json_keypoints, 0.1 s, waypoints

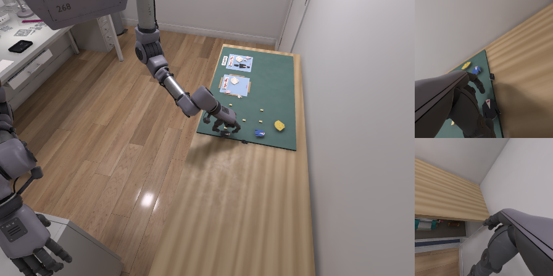R 486 -386 1040, 0 0 -100, 100 0 0, 96, tips 15 -12 123, 26 105 124, 5 106 125, -16 106 122, -40 102 103. L 395 309 852, 0 0 -100, -61 -79 0, 35, tips 15 -12 113, 24 -80 114, 5 -43 74, -11 -40 66, -27 -37 59. Base. Camera 828 -204 1654, -45 42 -79, 65 76 3
{"right": {"points": [486.4, -385.8, 1159.5, 428.4, -385.9, 1039.6, 544.4, -385.9, 1039.5], "thumb": [15.0, -12.1, 123.1], "index": [25.9, 105.4, 124.4], "middle": [5.0, 106.3, 125.3], "ring": [-16.1, 106.2, 121.7], "little": [-39.7, 102.0, 103.2]}, "left": {"points": [395.0, 308.1, 971.9, 378.4, 286.9, 851.8, 411.8, 330.3, 852.0], "thumb": [15.1, -12.1, 112.5], "index": [23.9, -80.5, 113.5], "middle": [5.0, -43.3, 74.2], "ring": [-11.3, -40.3, 65.6], "little": [-27.0, -37.5, 59.1]}, "base": [0.0, 0.0, 0.000]}

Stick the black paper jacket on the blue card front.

{"right": {"points": [486.5, -385.9, 1159.6, 428.4, -385.9, 1039.6, 544.4, -386.0, 1039.5]}, "left": {"points": [393.8, 308.9, 972.2, 377.1, 287.3, 852.1, 411.0, 331.8, 852.4], "thumb": [15.2, -12.0, 112.5], "index": [24.0, -80.9, 114.3], "middle": [5.0, -43.5, 73.8], "ring": [-11.4, -40.3, 65.7], "little": [-27.3, -37.5, 58.9]}}
